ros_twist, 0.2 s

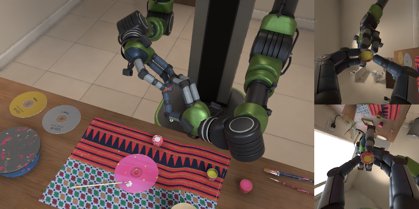R 611 -26 212, 49 83 -28, -82 33 -46, 25, tips 0 -21 145, 12 22 147, -12 22 147. L 612 -22 208, -49 -84 24, 9 -32 -94, 24, tips 0 21 129, 12 -20 130, -12 -20 130. Camera 1110 140 702, -64 -24 -73, -36 93 1

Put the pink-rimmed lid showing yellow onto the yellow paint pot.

right_twist: {linear: {x: 0.000, y: 0.000, z: 0.000}, angular: {x: 0.00, y: 0.00, z: 0.00}}
right_gripper: {position: 0.010}
right_thumb: {thumb_x: 0.000, thumb_y: 0.000, thumb_z: 0.000}
right_index: {index_x: 0.000, index_y: 0.000, index_z: 0.000}
right_middle: {middle_x: 0.000, middle_y: 0.000, middle_z: 0.000}
left_twist: {linear: {x: 0.000, y: 0.000, z: 0.000}, angular: {x: 0.00, y: 0.00, z: 0.00}}
left_gripper: {position: 0.021}
left_thumb: {thumb_x: 0.000, thumb_y: 0.016, thumb_z: 0.007}
left_index: {index_x: 0.000, index_y: 0.000, index_z: 0.000}
left_middle: {middle_x: 0.000, middle_y: 0.000, middle_z: 0.000}
